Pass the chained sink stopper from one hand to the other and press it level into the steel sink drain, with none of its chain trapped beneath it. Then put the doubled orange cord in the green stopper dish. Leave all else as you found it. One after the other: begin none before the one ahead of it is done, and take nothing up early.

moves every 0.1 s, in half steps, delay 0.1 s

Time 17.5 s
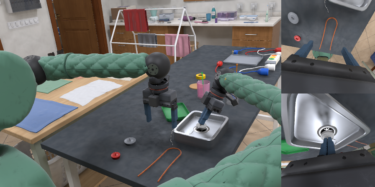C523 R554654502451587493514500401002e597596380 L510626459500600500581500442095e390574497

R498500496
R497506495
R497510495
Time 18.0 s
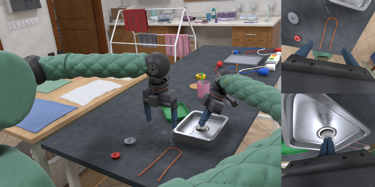C523 R554656502451587493514500401002e598597380 L510626459500600500581500442095e390574497

R497516499
R498518496 L499498498
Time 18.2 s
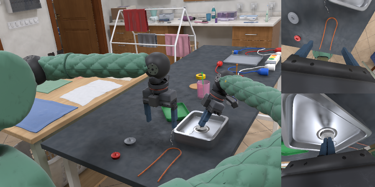C523 R554658502451587493514500401002e598598380 L510626459500600500581500442095e390574497

R498516496
R498516496
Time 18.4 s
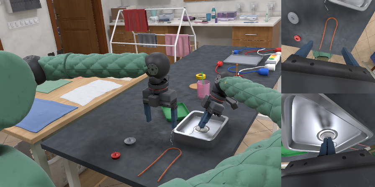C523 R554658502450586494514501401002e598599380 L510626459500600500581500442095e390574497

hold
hold
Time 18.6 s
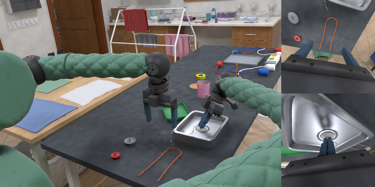C523 R554658502450586494514501401002e598599380 L510626458500600500581500442095e390574497

R498508496
R497502497
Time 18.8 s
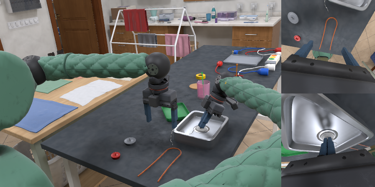C523 R554658502450586494514501401002e597599380 L510626459500600500581500442095e390575497

R497494497e492498515
R497488497
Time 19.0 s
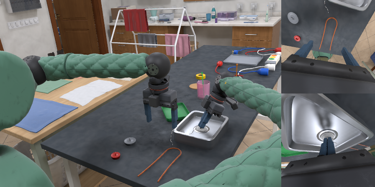C523 R554658502450586493514500401002e597598380 L510626459500600500581500442095e390574497

hold
hold
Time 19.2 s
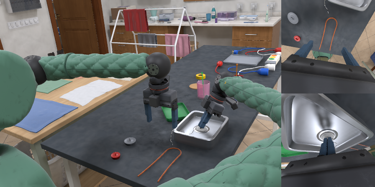C523 R554658502451587493514500401002e598598380 L510626459500600500581500442095e390574497

hold
R497488497500500500518
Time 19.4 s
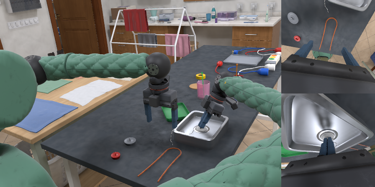C523 R554658502451587493514500401002e598597380 L510626459500600500581500442095e390574497

hold
hold
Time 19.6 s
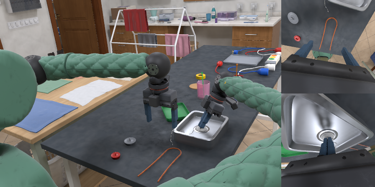C523 R554657502451587493514500401020e598597380 L510626459500600500581500442095e390574497

hold
R500484500
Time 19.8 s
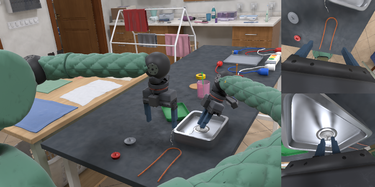C523 R554657502451587493514500401020e598597380 L510626458500600500581500442095e390574497

R501456497
R501424493 L499508498
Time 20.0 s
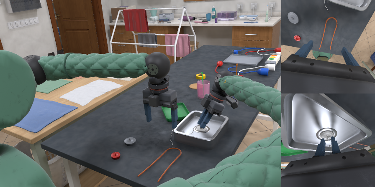C523 R554655502451587493514500401020e598596379 L510626459500600500581500442095e390574497

R501402488e495466504 L500526500
R506394484e497458497 L503548503502502499497
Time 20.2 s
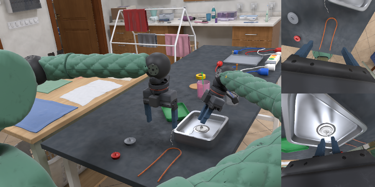C523 R554646501451587493514500401020e598591378 L510627459500600500581500442095e390576497

R513392476 L505566506500502500497
R525400464500500496505 L508576507500502500500
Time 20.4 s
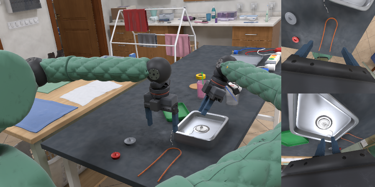C523 R556632498451587493514500401020e599586376 L511636460500600500581500441092e391580498

R538414449501500488500 L508574507e515548504
R549428435501500484506 L504566505e512544503
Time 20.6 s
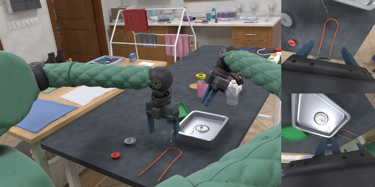C523 R559625495453588494514500401025e601582370 L512643460499600500580500440092e393584498

R557440427502500481500 L501558502e508540503
R560452424501500479506 L498550501e503534503
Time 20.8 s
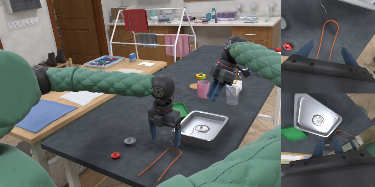C523 R567617485460592495513500401031e604578362 L513651461500600500580501440092e393588498

R561456423501500479500 L497542499
R558462429502500481503 L497530499
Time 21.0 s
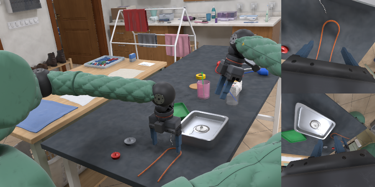C523 R572613479466594496513500401037e606575354 L513655461500600500580500440092e393590499

R546470443502500486500
R528480465500500491500e504494480 L498500501
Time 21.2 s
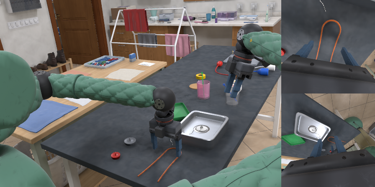C523 R578610472472596497513501401040e608575348 L513658461500600500580500440092e393591499

R510490484
hold
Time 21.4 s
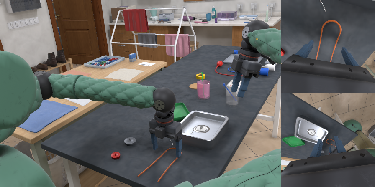C523 R581608469474597497513501401040e608573346 L513658461500600500580500440092e393591499

hold
hold
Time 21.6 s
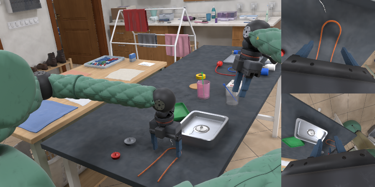C523 R581609469474597497513500401040e608573346 L513658461500600500580500440092e393591499

hold
L497496497
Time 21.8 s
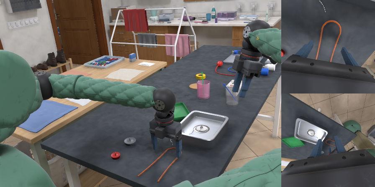C523 R581609469474597497513500401040e608573346 L513658461500600500580500440092e393591499

R495494498 L497494497
hold
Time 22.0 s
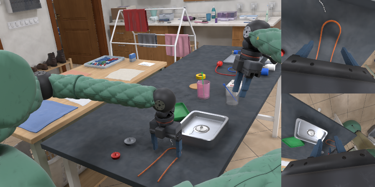C523 R581608469474597497513500401040e608573346 L513658461500600500580500440092e393591499

hold
hold
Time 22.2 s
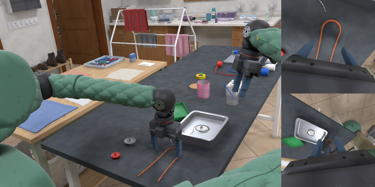C523 R581608469474597497513500401040e608573346 L513658461500600500580500440092e393591499

L498510501
L499524503
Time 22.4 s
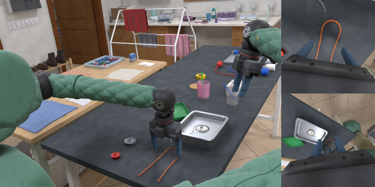C523 R581608469474597497513500401040e608573346 L513659461500600500580500440092e393592499

L499528503499502498500
L499524503
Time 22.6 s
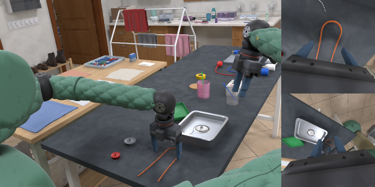C523 R581608469474597497513500401040e608573346 L513662461500600500580500440092e393594499

L498520501
L497514499
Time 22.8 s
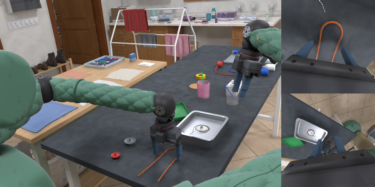C523 R581608469474597497513500401040e608573346 L513665462500600500580500440092e393596499

R497496499
L497500499
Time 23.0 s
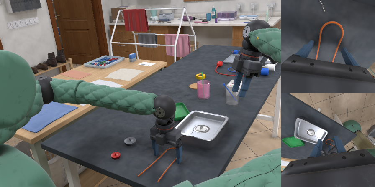C523 R581608469474597497513500401040e608573346 L513666462500600500580500440092e393596499

L497498499500500500492
hold
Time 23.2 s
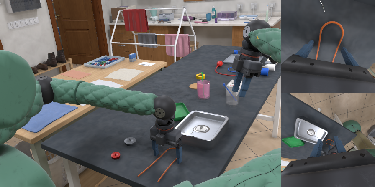C523 R581608469474597497513500401040e608573346 L513666462500600500580500440084e393596499

L497498499500500500492
L499498498
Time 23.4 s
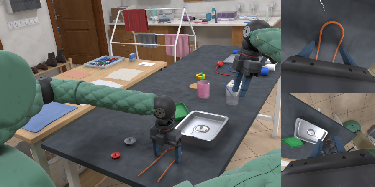C523 R581608469474597497513500401040e608573346 L513666462500600500580500440078e393596499

L499498498500500500492
hold
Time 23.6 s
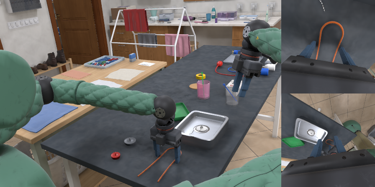C523 R581608469474597497513500401040e608573346 L513666462500600500580500440070e393596499

L497498499500500500492
hold
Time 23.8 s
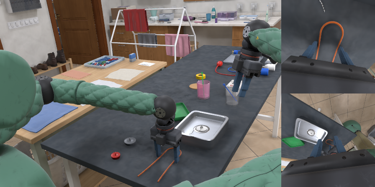C523 R581608469474597497513500401040e608573346 L513666462500600500580500440062e393596499

L497498499500500500492
hold
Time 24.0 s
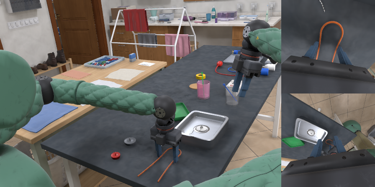C523 R581608469474597497513500401040e608573346 L513666462500600500580500440054e393596499

L497498499502500499492
hold
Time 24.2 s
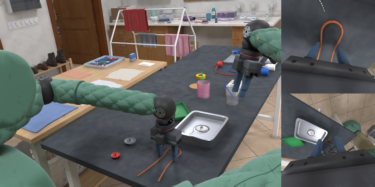C523 R581608469474597497513500401040e608573346 L513666462500600500580500440046e393596499

L497498499500500500492
hold
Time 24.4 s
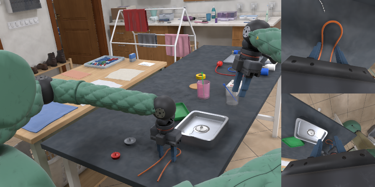C523 R581608469474597497513500401040e608573346 L513666462500600500580500440038e393596499

L497498499500500500492
hold
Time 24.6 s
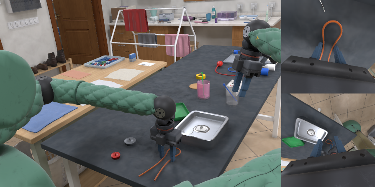C523 R581608469474597497513500401040e608573346 L513666462500600500580500440030e393596499

L497498499500500500492
hold
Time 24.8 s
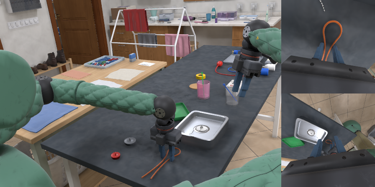C523 R581608469474597497513500401040e608573346 L513666462500600500580500440022e393596499

L497498499500500500492
hold
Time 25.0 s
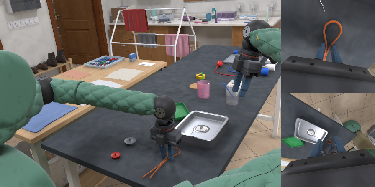C523 R581608469474597497513500401040e608573346 L513666462500600500580500440014e393596499

L497498499500500500494
hold
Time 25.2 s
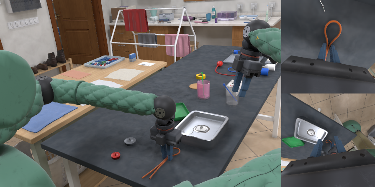C523 R581608469474597497513500401040e608573346 L513666462500600500580500440009e393596499

L497498499500500500497
hold
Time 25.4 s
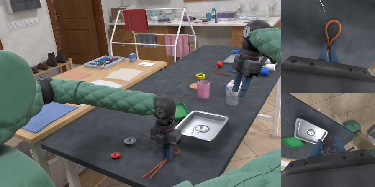C523 R581608469474597497513500401040e608573346 L513666462500600500580500440008e393596499

L497498499500500500497
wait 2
L501472506
L503446516500498500500e504476498
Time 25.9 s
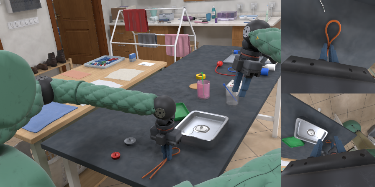C523 R581608469474597497513500401040e608573346 L513666462500600500580500440008e393596499

L505420524e501460497
L506406532502498499500
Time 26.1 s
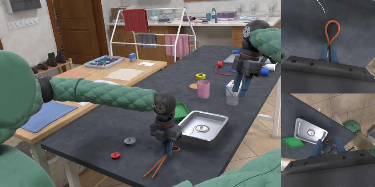C523 R581608469474597497513500401040e608574346 L514659464500600500580500440008e393590499

L509404542
L514410553500498500500
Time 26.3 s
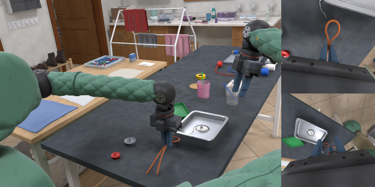C523 R581608469474597497513500401040e608574346 L515646469500600501581500441008e392586498

L516428568502496499500
L521442583504496498500e515480495
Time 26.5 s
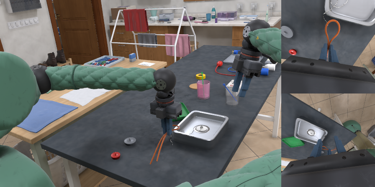C523 R581608469474597497513500401040e608574346 L517640474500600500581500442008e392583498

L524460590504496498500e520490495
L526472594505496496500e524498495
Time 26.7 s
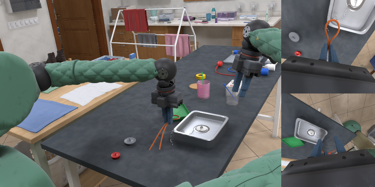C523 R581608469474597497513500401040e608573346 L520633487501600502582500443008e393580497

L525484596505496496500e524506495
L525486601505496497500e532506494
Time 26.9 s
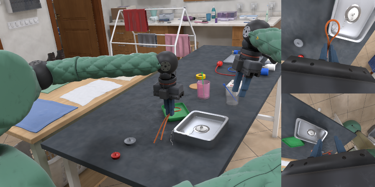C523 R581608469474597497513500401040e608574346 L522632495502600503583500444008e394580497

L527490600505494497500e540510492
L527494600507494497500e547512492
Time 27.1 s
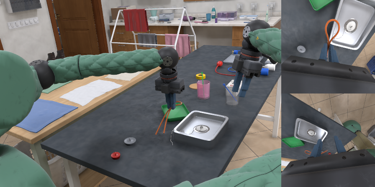C523 R581608469474597497513500401040e608573346 L526631509503600504584500446007e397579496

L527498600505496497500e550518490
L527502600505496497500e556518487
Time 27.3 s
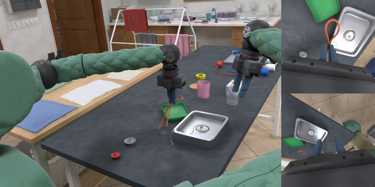C523 R581608469474597497513500401040e608573346 L529630519503600506585500448007e401580496

L527506600505496496500e559524486
L527506600505496496500e571524482
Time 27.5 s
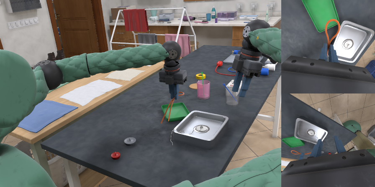C523 R581608469474597497513500401040e608574346 L531631528504600507586500449007e406581495

L527508600505494497500e579526476
L526510598507494497500e591524473
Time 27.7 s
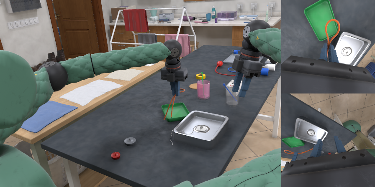C523 R581608469474597497513500401040e608573346 L534632539505600508587500450007e412583493

L525510596507496497500e599526465
L525510596505496497500e616528451
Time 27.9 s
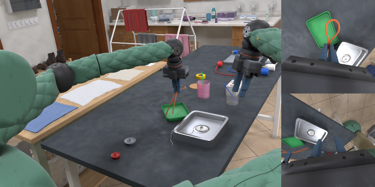C523 R581608469474597497513500401040e608573346 L537633550506599510588500452007e420584490

L519508575505496497500
L513506556
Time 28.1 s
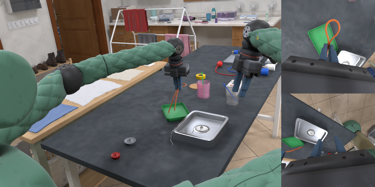C523 R581608469474597497513500401040e608573346 L540635562506599511589499454007e429585486

L503502530
hold
